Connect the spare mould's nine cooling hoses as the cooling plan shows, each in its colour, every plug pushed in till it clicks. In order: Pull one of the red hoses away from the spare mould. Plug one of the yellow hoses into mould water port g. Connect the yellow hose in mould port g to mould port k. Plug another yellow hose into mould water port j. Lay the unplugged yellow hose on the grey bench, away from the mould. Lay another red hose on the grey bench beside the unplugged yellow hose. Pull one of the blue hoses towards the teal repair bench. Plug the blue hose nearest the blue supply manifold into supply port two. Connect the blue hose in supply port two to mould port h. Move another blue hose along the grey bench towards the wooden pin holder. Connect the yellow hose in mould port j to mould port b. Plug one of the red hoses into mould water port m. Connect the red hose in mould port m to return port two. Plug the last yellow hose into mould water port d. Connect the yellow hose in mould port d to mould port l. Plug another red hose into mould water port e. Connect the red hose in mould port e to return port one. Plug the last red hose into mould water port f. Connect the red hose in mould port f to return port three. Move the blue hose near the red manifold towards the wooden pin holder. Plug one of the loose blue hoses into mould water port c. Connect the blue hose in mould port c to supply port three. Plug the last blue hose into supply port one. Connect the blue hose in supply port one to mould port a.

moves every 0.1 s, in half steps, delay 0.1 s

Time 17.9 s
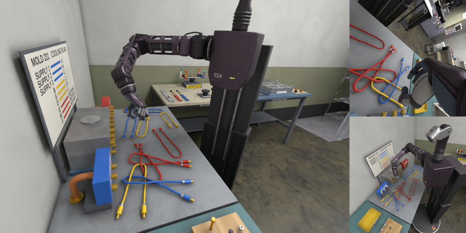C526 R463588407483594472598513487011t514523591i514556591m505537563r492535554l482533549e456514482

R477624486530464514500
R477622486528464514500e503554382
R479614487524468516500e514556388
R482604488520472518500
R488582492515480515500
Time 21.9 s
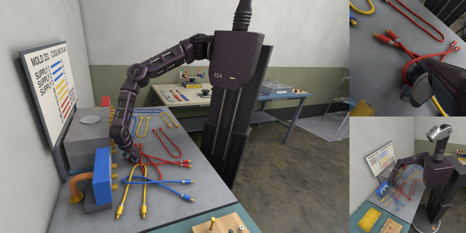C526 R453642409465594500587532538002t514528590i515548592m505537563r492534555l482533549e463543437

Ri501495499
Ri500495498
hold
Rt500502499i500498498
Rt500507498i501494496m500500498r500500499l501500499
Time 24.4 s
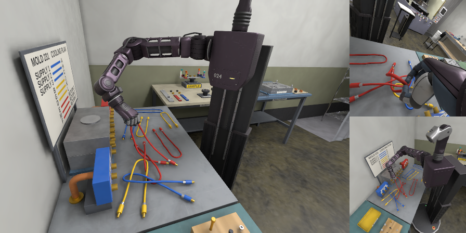C526 R459591409505599513592501461002t514526591i516543592m506538552r491536547l482535543e453517464

R512414502496546502500e512472575
R514408503492534506500e516474574
R520406502487522510500
R543430504490510506500
R564460504494504502500
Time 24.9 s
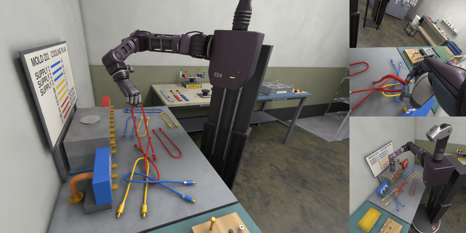C526 R463568410503600503575500434002t514526591i516543592m506538552r491536547l482535543e456510483

R550456501
R523438499
R506438500
R504454498
R502474499
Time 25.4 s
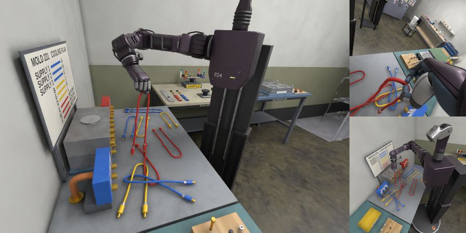C526 R471554410502600502575500433002t514526591i516543592m506538552r491536547l482535543e458508488

R501490497
hold
hold
hold
hold
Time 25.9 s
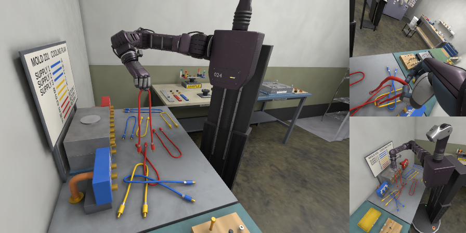C526 R471552410503600502575499434002t514526591i516543592m506538552r491536547l482535543e458508488

R504500498
hold
R504500498
hold
hold
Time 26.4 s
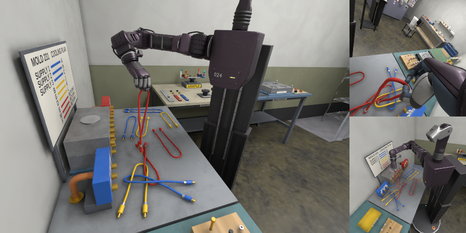C526 R471553410503600502575499434002t514526591i516543592m506538552r491536547l482535543e458508488

hold
hold
hold
hold
hold
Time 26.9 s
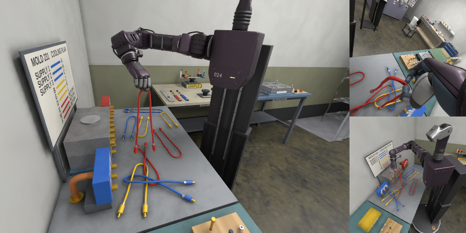C526 R471553410503600502575499434002t514526591i516543592m506538552r491536547l482535543e458508488

hold
hold
hold
hold
hold
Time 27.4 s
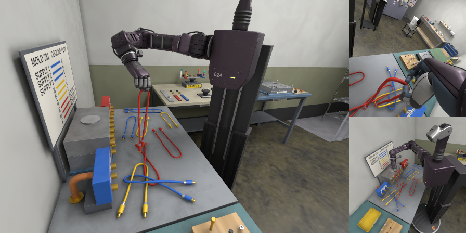C526 R471553410503600502575499434002t514526591i516543592m506538552r491536547l482535543e458508488

hold
hold
hold
hold
hold
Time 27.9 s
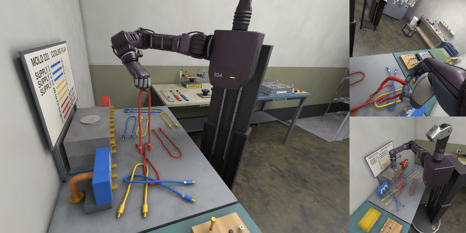C526 R471553410503600502575499434002t514526591i516543592m506538552r491536547l482535543e458508488

hold
hold
hold
hold
hold
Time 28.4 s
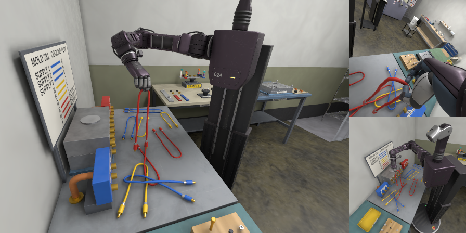C526 R471553410503600502575499434002t514526591i516543592m506538552r491536547l482535543e458508488

hold
hold
hold
hold
hold
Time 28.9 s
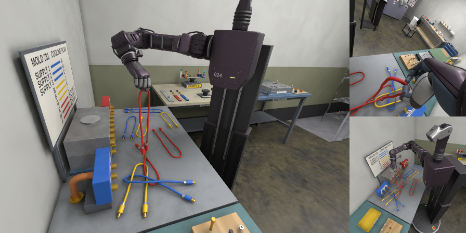C526 R471553410503600502575499434002t514526591i516543592m506538552r491536547l482535543e458508488

hold
hold
hold
hold
hold
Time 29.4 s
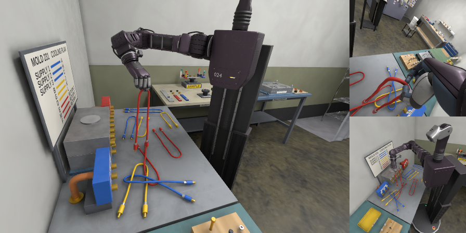C526 R471553410503600502575499434002t514526591i516543592m506538552r491536547l482535543e458508488

hold
hold
hold
hold
hold
